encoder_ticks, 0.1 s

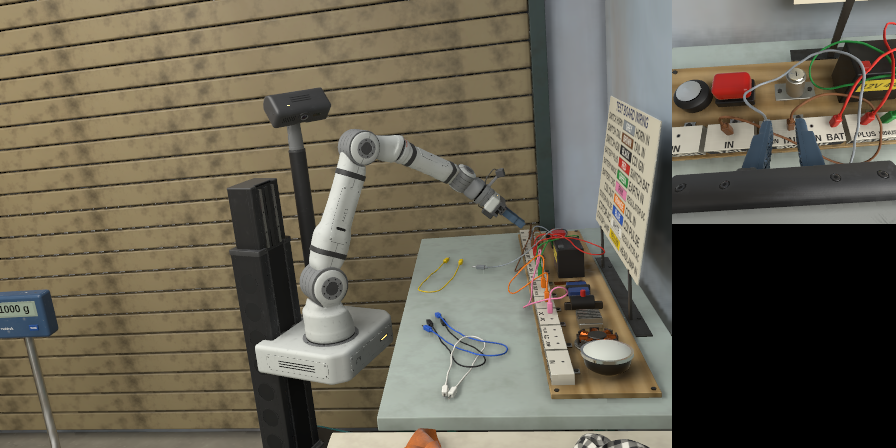R joints -57 18 102 -59 34 79, 493 463 939, 71 21 -67, 33 -94 6, 24. Torso joints 307. Base. Camera 1146 -1566 1534, -53 81 -25, 85 51 -12
1404,2256,3213,1378,2433,2948,24,307,0,0,2048

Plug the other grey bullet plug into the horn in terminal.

1393,2271,3103,1534,2683,2858,27,307,0,0,2048
